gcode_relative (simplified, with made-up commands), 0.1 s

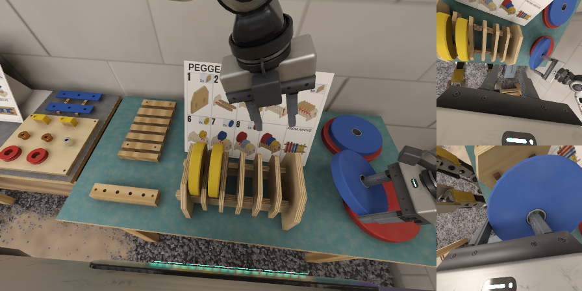R 274 -318 151, 4 46 -88, 98 -20 -6, 74. L 333 -75 343, -1 -34 -94, -4 -94 34, 43. Base. Head 4 56. Camera 111 4 588, 56 4 -83, 7 -100 0

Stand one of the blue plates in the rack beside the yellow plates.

T1 G91 G1 X0.6 Y17.6 Z12.2 A3.8 B-0.8 C0.7 S63.5
T2 G91 G1 X-0.2 Y-7.3 Z8.2 A-1.3 B0.1 C0.0 S43.0
